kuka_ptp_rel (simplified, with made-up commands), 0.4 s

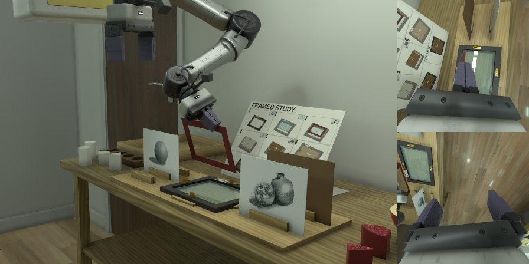R joints 69 26 -77 100 72 -95 -132, 505 -73 1150, 1 3 -100, 39 -92 -2, 94. L joints 53 45 -113 117 -4 -87 -85, 404 240 960, 69 26 -67, 3 -94 -34, 1. Torso joints 639. Base. Camera 1354 -549 1140, -78 60 -16, 61 79 0

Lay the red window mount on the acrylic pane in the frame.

R: PTP_REL {A1 -0.06, A2 -0.01, A3 -0.03, A4 0.01, A5 -0.04, A6 0.04, A7 0.03}
L: PTP_REL {A1 2.08, A2 -9.27, A3 0.47, A4 -14.50, A5 6.34, A6 1.04, A7 -6.20}
L: GRIP(0.4)
